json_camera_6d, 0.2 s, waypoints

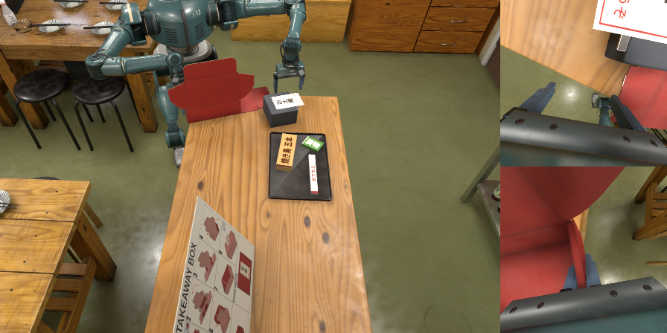R -265 -229 1582, 14 92 36, -96 21 -18, 9. L 165 -339 1662, 0 64 76, -98 16 -13, 100. Base. Camera 1940, 0 -64 -77
{"right": {"position": [-0.265, -0.229, 1.582], "rotation": [0.238, 0.320, -0.917, -0.962, 0.210, -0.176], "gripper": 0.009}, "left": {"position": [0.165, -0.339, 1.662], "rotation": [0.202, 0.748, -0.632, -0.979, 0.156, -0.129], "gripper": 0.100}, "base": [0.000, 0.000, 0.000]}

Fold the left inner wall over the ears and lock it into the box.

{"right": {"position": [-0.265, -0.229, 1.583], "rotation": [0.240, 0.323, -0.916, -0.962, 0.209, -0.178], "gripper": 0.006}, "left": {"position": [0.163, -0.336, 1.667], "rotation": [0.202, 0.748, -0.632, -0.979, 0.156, -0.129], "gripper": 0.100}, "base": [0.000, 0.000, 0.000]}
